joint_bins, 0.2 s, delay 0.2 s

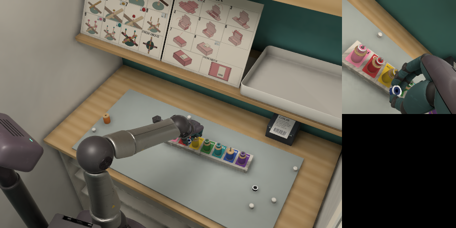R joints 12 5 -14 110 24 32 -35, 488 -147 136, 0 1 -100, 99 -13 0, 13, tips 15 33 123, 23 61 125, 6 61 125, -10 42 56, -22 42 51. Torso joints 588. Base. Camera -416 -421 1277, 65 24 -72, 31 -95 -4

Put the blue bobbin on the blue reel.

144 147 127 106 140 136 113 0 128 128 128 128 128 128 128 128 128 128 128 128 128 128 128 128 128 128 128
